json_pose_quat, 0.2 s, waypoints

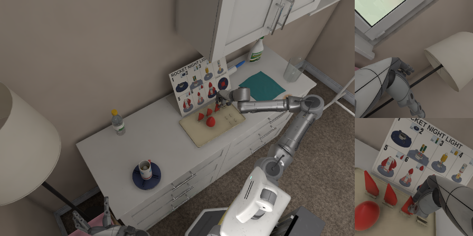R 537 -509 70, 7 13 -99, 96 -29 3, 0, tips 17 40 135, 18 57 136, 7 47 79, -11 43 71. L 545 405 320, 94 -35 5, -34 -94 -3, 104, tips 9 10 133, 25 -112 135, 7 -113 135, -11 -113 131. Base. Camera 139 393 1333, 35 -43 -83, -76 -65 2
{"right": {"position": [0.537, -0.509, 0.070], "rotation": [0.029, -0.801, -0.594, -0.068], "gripper": 0.000, "thumb": [0.017, 0.040, 0.135], "index": [0.018, 0.057, 0.136], "middle": [0.007, 0.047, 0.079], "ring": [-0.011, 0.043, 0.071]}, "left": {"position": [0.545, 0.405, 0.320], "rotation": [0.116, 0.676, -0.132, 0.715], "gripper": 0.104, "thumb": [0.009, 0.010, 0.133], "index": [0.025, -0.112, 0.135], "middle": [0.007, -0.113, 0.135], "ring": [-0.011, -0.113, 0.131]}, "base": [0.000, 0.000, 0.000]}

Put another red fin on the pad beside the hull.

{"right": {"position": [0.537, -0.508, 0.077], "thumb": [0.021, 0.074, 0.118], "index": [0.025, 0.023, 0.116], "middle": [0.007, 0.047, 0.076], "ring": [-0.011, 0.043, 0.068]}}
